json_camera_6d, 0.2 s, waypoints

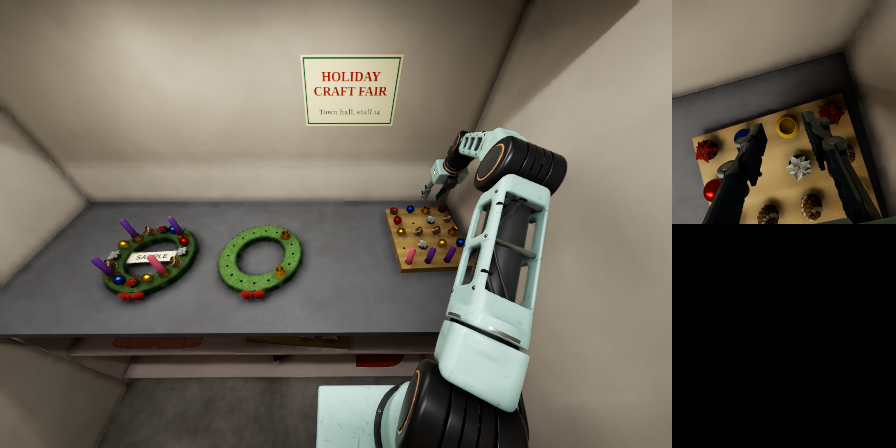R 371 -110 953, -1 41 91, 100 0 1, 46. Base. Camera 725, 0 -70 -72
{"arm": {"position": [0.371, -0.110, 0.953], "rotation": [-0.008, -0.914, 0.407, 1.000, -0.004, 0.010], "gripper": 0.046}, "base": [0.000, 0.000, 0.000]}

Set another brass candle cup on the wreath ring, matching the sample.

{"arm": {"position": [0.371, -0.099, 0.964], "rotation": [-0.009, -0.912, 0.410, 1.000, -0.004, 0.013], "gripper": 0.046}, "base": [0.000, 0.000, 0.000]}
